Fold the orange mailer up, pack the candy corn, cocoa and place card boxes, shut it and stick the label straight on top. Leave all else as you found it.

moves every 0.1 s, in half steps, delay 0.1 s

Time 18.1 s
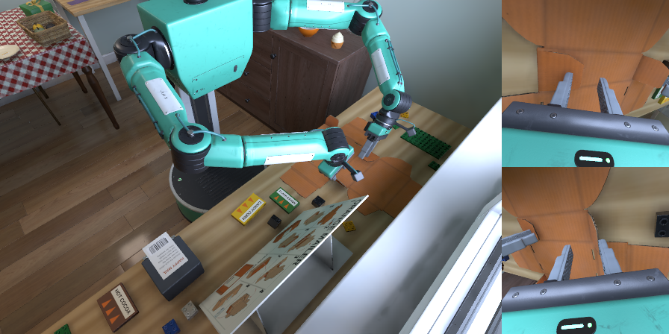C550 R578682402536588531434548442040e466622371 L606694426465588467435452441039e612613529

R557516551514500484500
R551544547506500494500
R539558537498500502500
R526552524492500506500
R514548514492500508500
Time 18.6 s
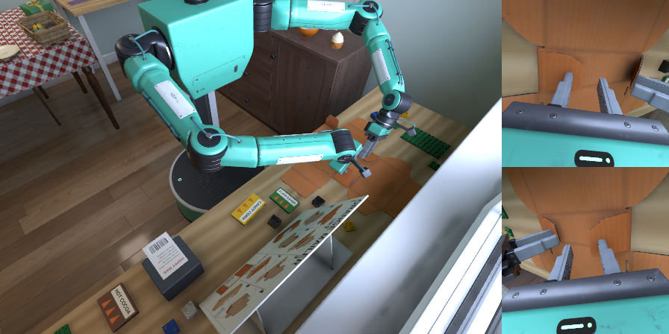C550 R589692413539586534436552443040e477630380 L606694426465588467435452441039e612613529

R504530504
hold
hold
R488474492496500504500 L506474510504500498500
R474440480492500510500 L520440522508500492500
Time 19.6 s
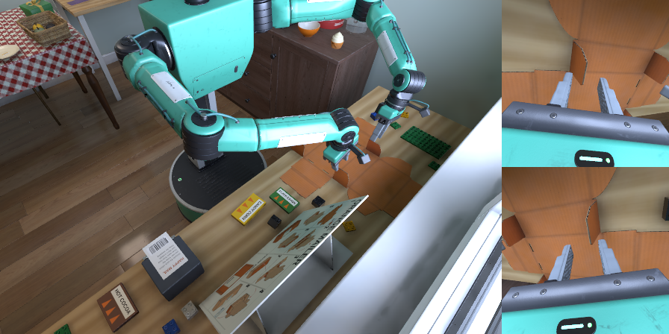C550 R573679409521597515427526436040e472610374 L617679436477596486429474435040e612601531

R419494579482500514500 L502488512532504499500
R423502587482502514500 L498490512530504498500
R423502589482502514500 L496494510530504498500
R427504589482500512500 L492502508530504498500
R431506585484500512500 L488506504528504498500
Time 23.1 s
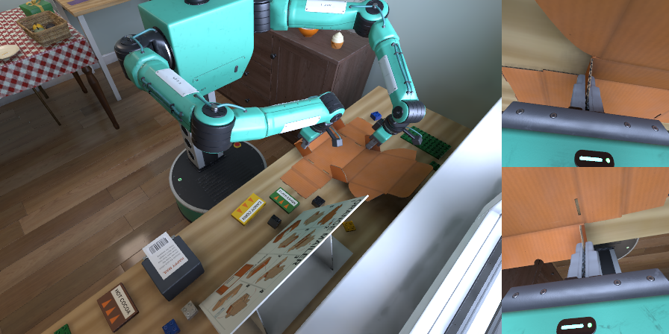C550 R551685431477594527425501434002e480613380 L615694439481596520426500433003e609603511

R510504484528502522500 L496496504478500482500
R514506482516502514500 L496496504476500480500
R516512480500502502500 L494496504474500478500
R518518478482500488500 L492498506474500478500
R520522472472502478500 L490498506472502476500e503484544
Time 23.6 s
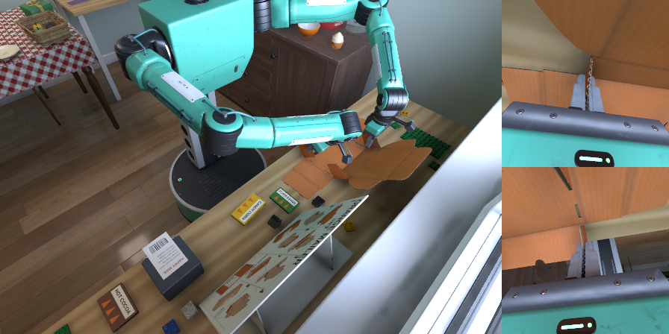C550 R555686427468587537425501433003e484618384 L615693441501600499427500432003e611600525

R520526474466502471500 L490500504472502476500e503492546
R516528478466504471500 L490500504472502476500e503508546
R514530482464502469500 L490502506472502478500e503524550
R510530484464502469500e494472492 L490502506472502478500e503530552
R508526488466502471500 L490500506472502476500e501528542
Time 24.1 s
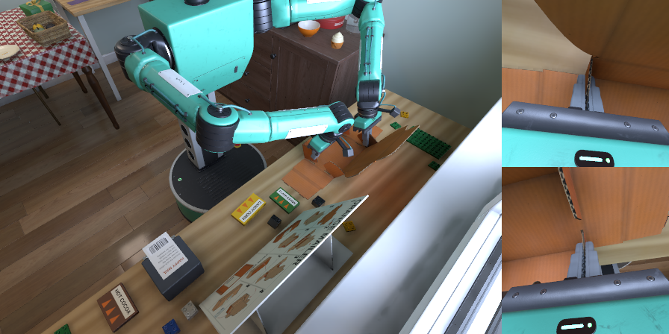C550 R560690422490599512425501433002e481611381 L614694442524594474426500432003e612602538

R504524490470502476500 L490502506472502476500e499526534
R500520498490502492500 L490506504472502476500e499532532
R496514504510502508500 L492504504472502476500e499536532
R496508504512500510500e504518506 L494504506472502476500e498536530
L496504506472502476500
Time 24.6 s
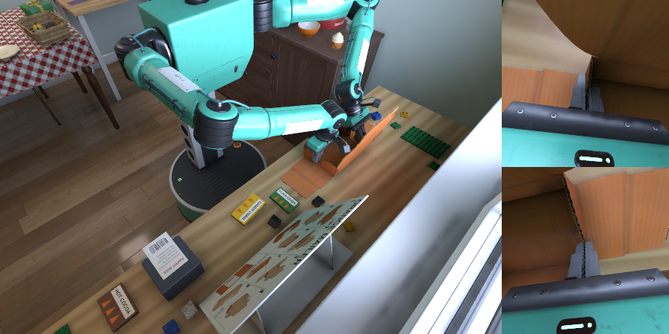C550 R560692421494599508425501434002e481610381 L612694443543576452426500433003e612609547

R496502502500500500500 L496506504482500486500
L498508502
L498510500
R498502500500500500523
hold
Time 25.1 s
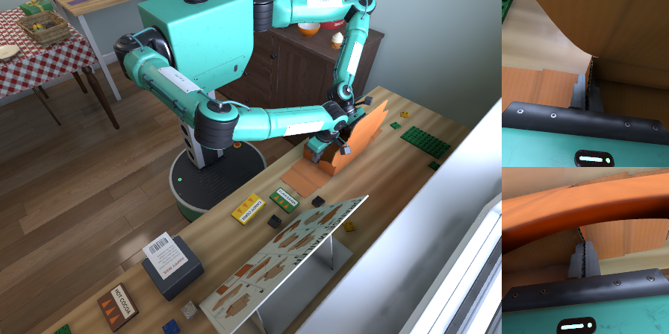C550 R560692421493599508425501434004e481611381 L612695443548570447426500433003e611612549

hold
hold
R498496500
hold
hold
hold
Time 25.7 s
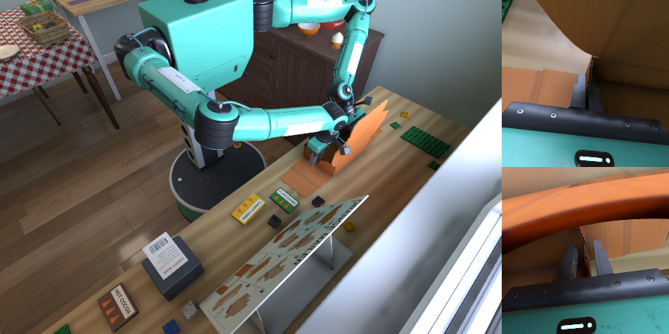C550 R560693421493599508425501434025e481611381 L612695443548570447426500433003e611612549

R498474500494500494500
R498448502488500490500
R498434502486500488500
R490440502484500488497
R456452497480500482500
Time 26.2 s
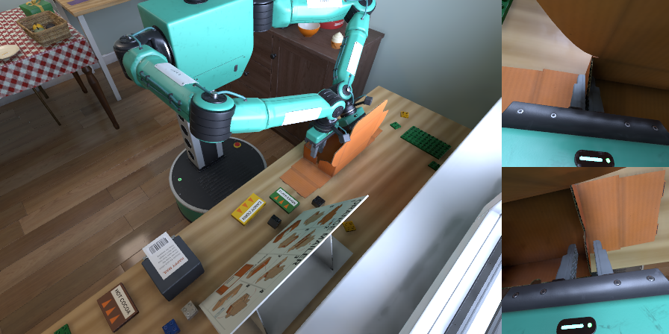C550 R559681421502600498425500434025e479601380 L612695443548570447426500433003e611612549

R420470493476500480500
R398486488474500478500 L500510502494500502500
R398498488474500478500 L500508502490500508500
R404520490474500480500 L502508504488500512500
R416536493476500482500 L502508504488500510500
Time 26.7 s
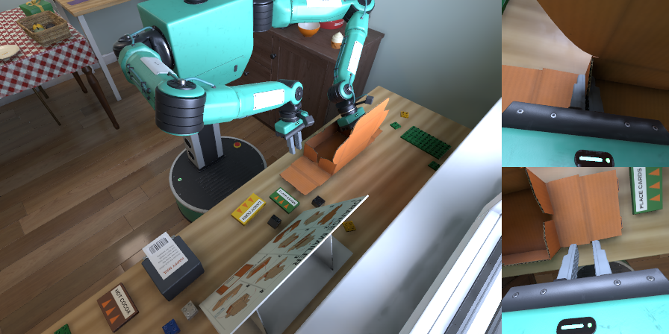C550 R536679419522595476425501434022e464589371 L612695443543570443426492433003e611613553

R448526495484500488500 L502508504492500506500
R482508500
R496500500 L500508502
hold
R498506498498500498500
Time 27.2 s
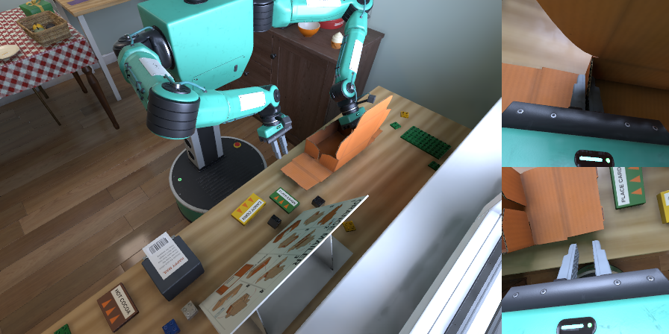C550 R529682418527591470425500434022e462590370 L612695443541570441426488434003e610613554

R496538492490500492500
R494570484480500484496
R506568472476500480500
R521536468476500478504
R526484476482500484500
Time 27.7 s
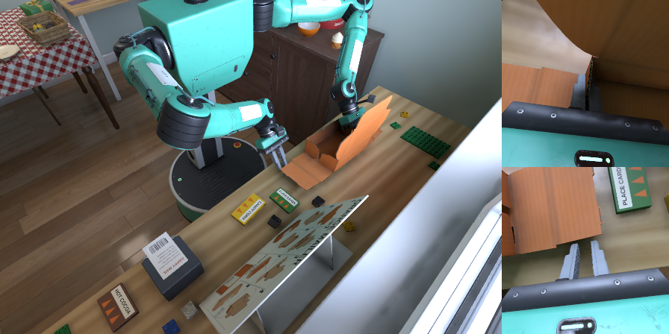C550 R531695413539581456425501434022e466600371 L612695443541570441426488434003e610613554

R526438492488500490514e510460512
R536420513 L498510502502500494500e502504484
R543430533498500498520 L498510500508500488500
R551444539504500494500 L496510500510500484500
R553460533510500486500 L496508498510500484500
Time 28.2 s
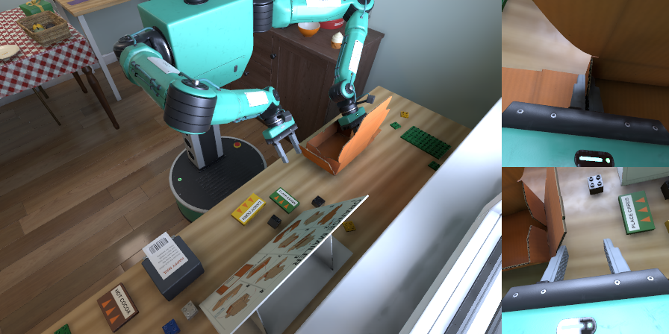C550 R541679417544577453425502434056e472591376 L612695443545570444426494433003e611613552

R566474499518500478500 L496508500
R581486463522500474500
R587496443524500470500
R589504443524500470500
R580520473522498472500
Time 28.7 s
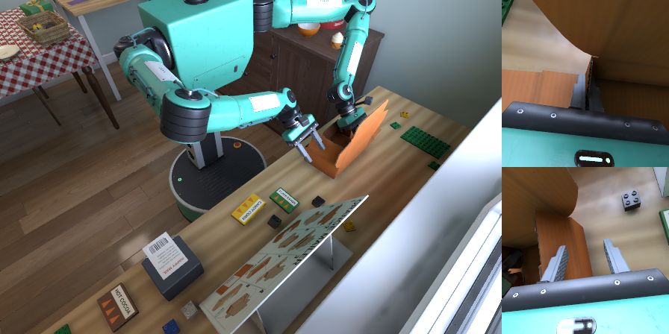C550 R562676409560573467428531438055e465599370 L612695443548570448426500432003e611612549

R568536505516498478500
R546544519502500496500
R524542516490500512500
R508528510488500512500
R498512504494500506500
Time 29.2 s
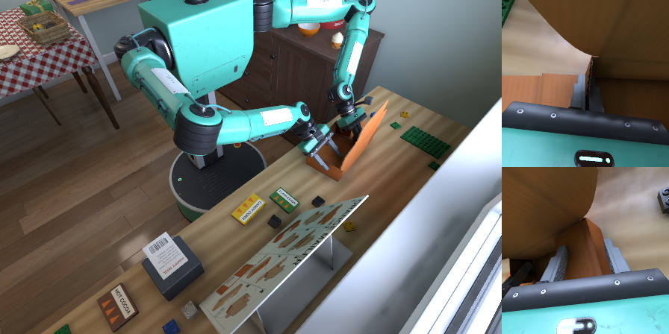C550 R573685412562572469430534438056e473607375 L612695443548570447426500433003e611612549

hold
hold
hold
R498508498494494506490 L498508500
R498514498490486512500
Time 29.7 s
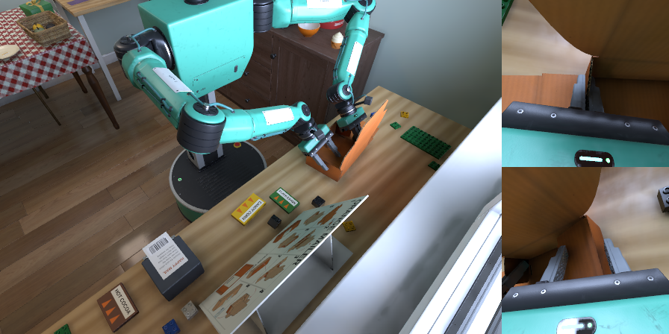C550 R573686412561572468430531436048e474607375 L612695443548570447426499433003e611612550

R498516498488482514500e516480512
R496516498486482516486
R494516496482488520500
R494516496478496522490
R492508492478500520489
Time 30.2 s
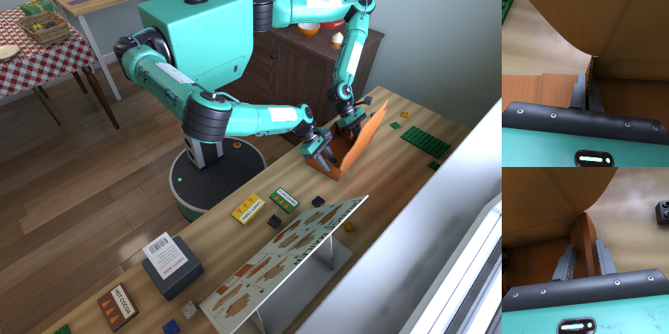C550 R572690410554576463435510425025e479601380 L612695443548570447426500433003e611612549

R492502494480500518490
R494498496488500512490
R496498498496500504491
hold
hold
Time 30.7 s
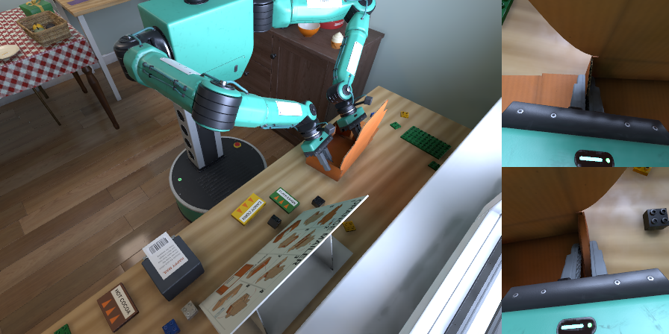C550 R571690409548576457435498424012e483599383 L612695443548570447426499433003e611612549

R500500502498500502495
R500500502
hold
hold
R500520502498500504500
R500540502496500504500
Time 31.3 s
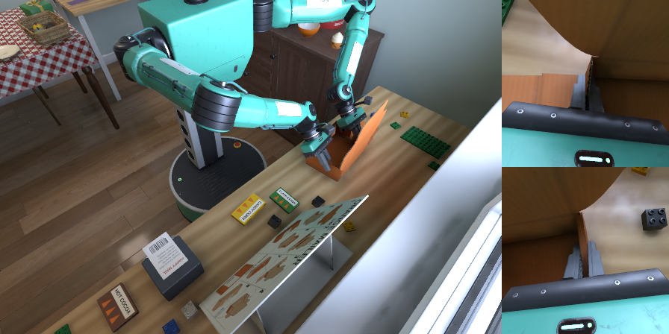C550 R571690409548576456434498425009e483599383 L612695443548570447426500433003e611612549

R498552502
R498558500
R500544500
R500530500498500504510
R498528498494500506500
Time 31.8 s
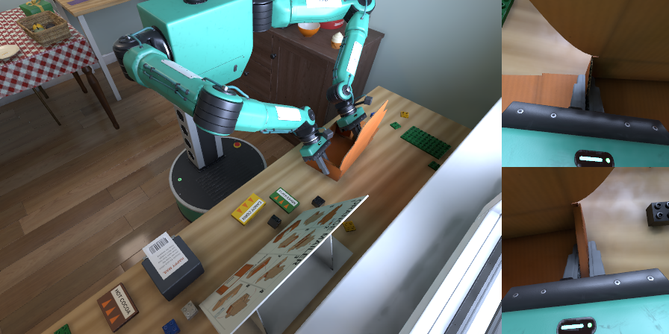C550 R570696409548577457435497424010e484603384 L612695443548570447426500433003e611612549

R498526496490500508500
hold
hold
R504510498496502494500
R506500500500502490500
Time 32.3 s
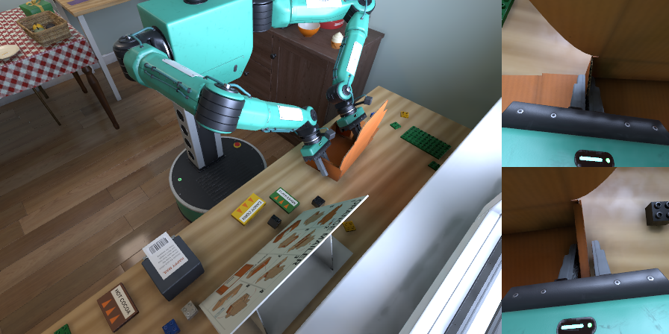C550 R570696409544579456436493424021e484602384 L612695443548570447426500433003e611613549

R506490502502502486500
R506482502502502488500
R502484502502502492500
R500490500
hold
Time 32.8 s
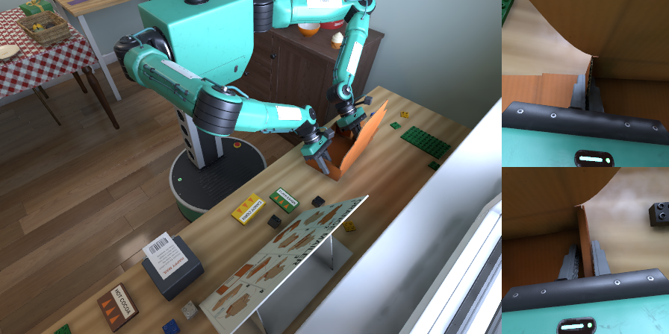C550 R571694410549577459435500424021e483601383 L612695443548570447426499433003e611613550

hold
R498498500500500498479 L498508500500500498523
hold
R498498500500500500500
hold
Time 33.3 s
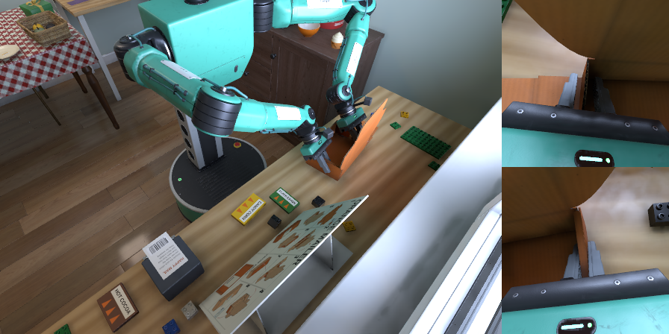C550 R571694409549577459435501424009e482601382 L612695443548570447426500433026e611613549

R498500502500502500500 L496500506500500500500
R490500512500508500500 L484482520506500506500
R484500524500516500500 L469460536514500512500
R479500532500520500500 L461444543518500514500
R480500528500518500500 L461444543520500514500
